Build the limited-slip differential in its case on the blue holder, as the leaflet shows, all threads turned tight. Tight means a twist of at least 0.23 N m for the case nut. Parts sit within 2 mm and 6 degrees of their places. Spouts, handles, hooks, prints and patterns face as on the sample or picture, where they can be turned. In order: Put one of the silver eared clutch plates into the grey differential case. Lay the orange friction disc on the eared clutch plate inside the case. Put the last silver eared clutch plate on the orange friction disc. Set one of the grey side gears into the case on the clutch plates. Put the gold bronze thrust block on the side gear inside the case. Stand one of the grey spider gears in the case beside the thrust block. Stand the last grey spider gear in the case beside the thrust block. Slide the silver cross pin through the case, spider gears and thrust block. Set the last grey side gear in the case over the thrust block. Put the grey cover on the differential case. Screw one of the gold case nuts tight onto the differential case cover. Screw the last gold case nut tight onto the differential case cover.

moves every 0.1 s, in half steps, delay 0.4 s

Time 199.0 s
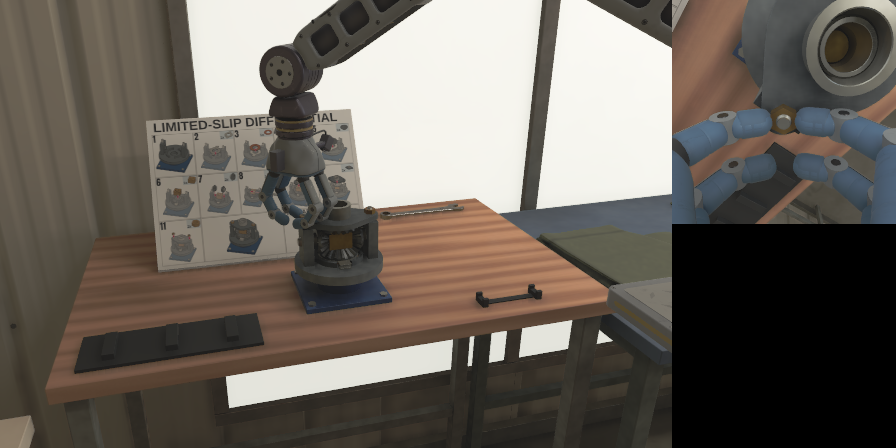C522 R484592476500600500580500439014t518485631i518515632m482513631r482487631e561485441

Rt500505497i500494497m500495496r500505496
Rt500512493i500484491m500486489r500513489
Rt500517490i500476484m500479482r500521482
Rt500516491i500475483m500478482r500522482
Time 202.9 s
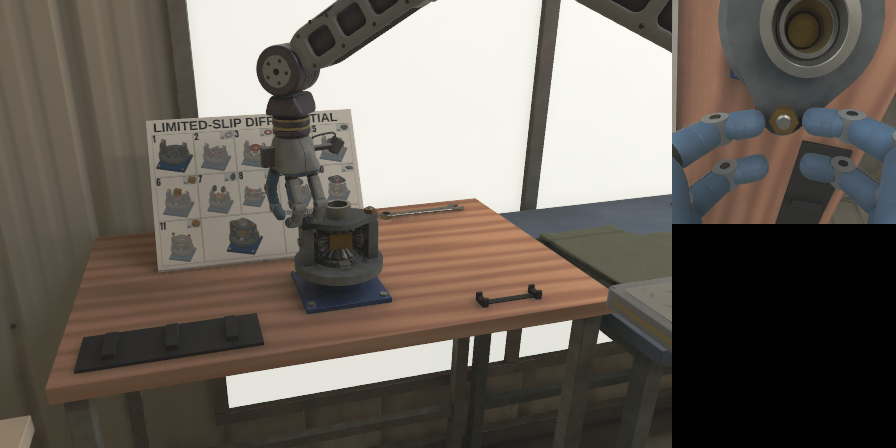C522 R483591478500600500547500412024t518480631i518520631m482520631r482480631e561486442

R602468513t500492512i500507511m500507511r500493511
R600470512i500506508m500506508r500494508
R596476512
R588478510t501497501
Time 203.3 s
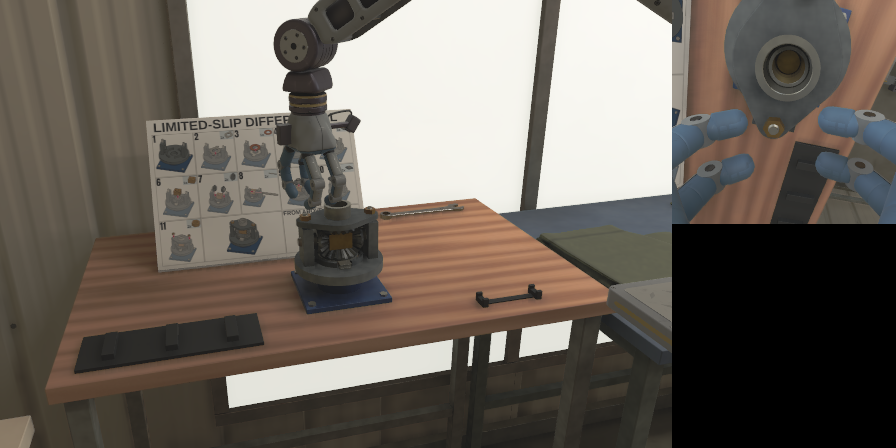C522 R492582479500600500547500412050t518467634i518533633m482533633r482468633e568476441

R570482508t501500500
R548488507t500500499
R524494503t500500499
Rt500499500
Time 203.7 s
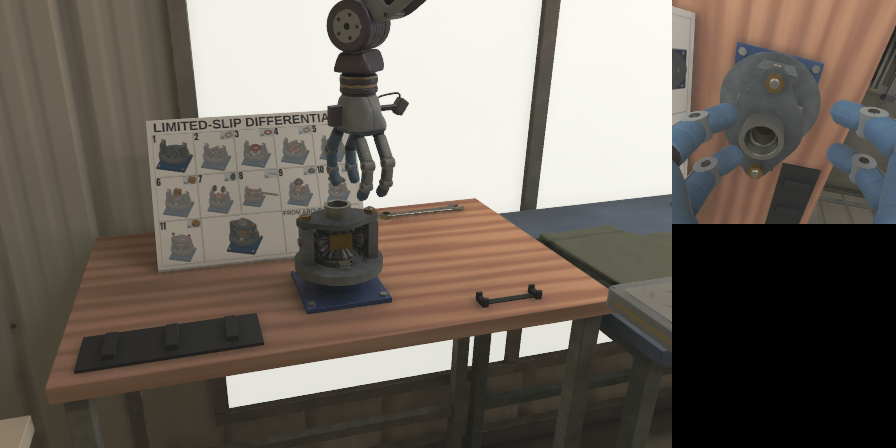C522 R512576481499600500547500412068t518459645i518543645m482543645r482458645e581462440

hold
hold
hold
hold
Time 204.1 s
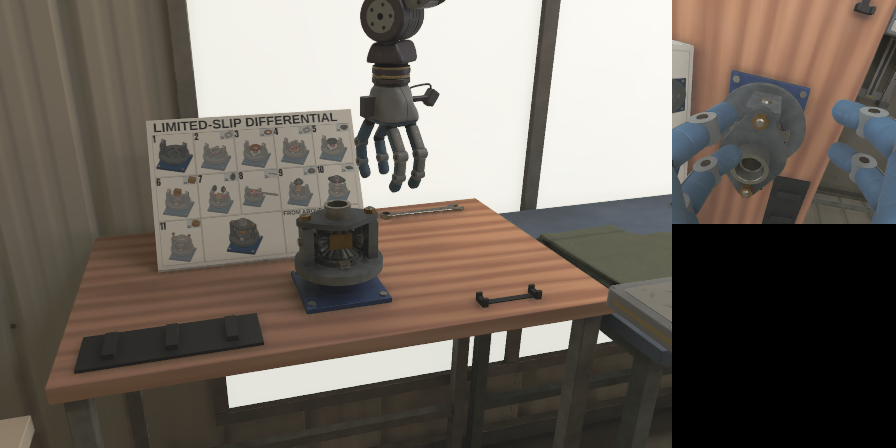C522 R523573483500600500547500412069t518458645i518543645m482543645r482457645e588456439

hold
hold
hold
hold
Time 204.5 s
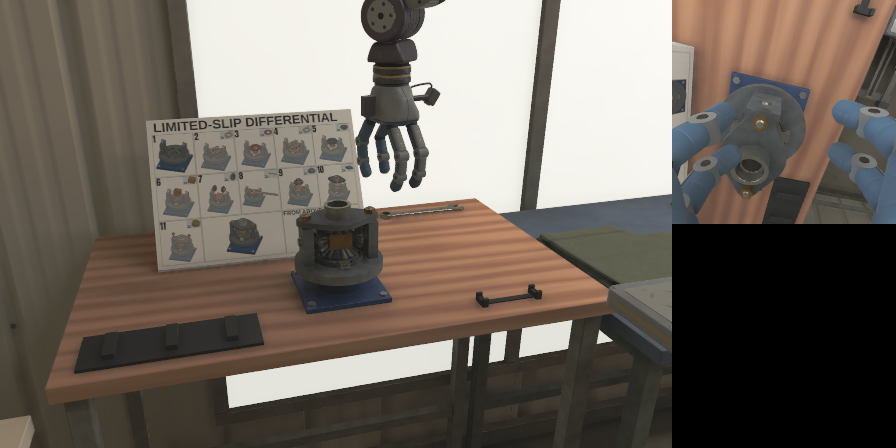C522 R523573483500600500547500412070t519457645i518543645m482543645r482457645e588456439

hold
hold
hold
hold
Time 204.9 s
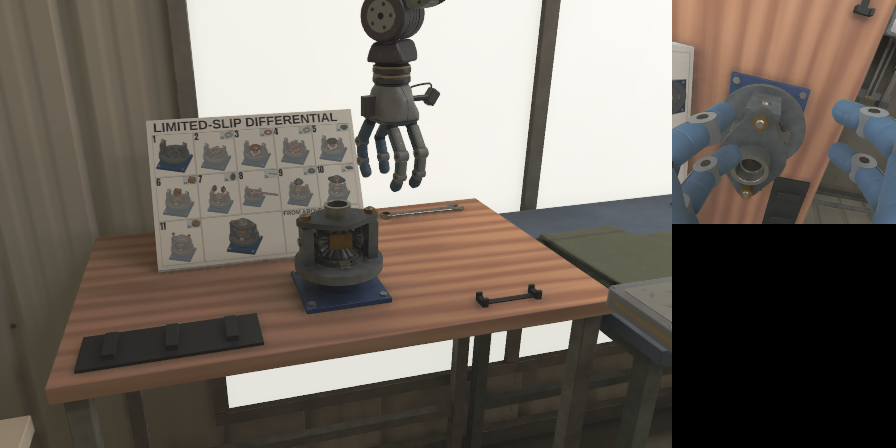C522 R523573483500600500547500412070t519457645i518543645m482543645r482457645e588456439

done
